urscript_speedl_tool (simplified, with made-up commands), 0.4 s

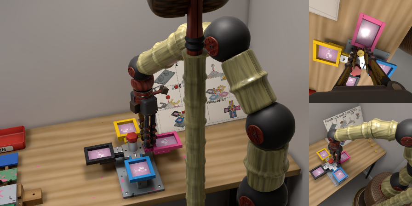R -74 952 1255, 0 100 0, 57 0 -82, 23. Camera 1059, -3 54 84, 100 5 0

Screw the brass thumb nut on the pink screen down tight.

speedl(in_tool([0.002, 0.000, -0.001, -0.01, -0.01, 0.83]), a=5)
rq_move(222)
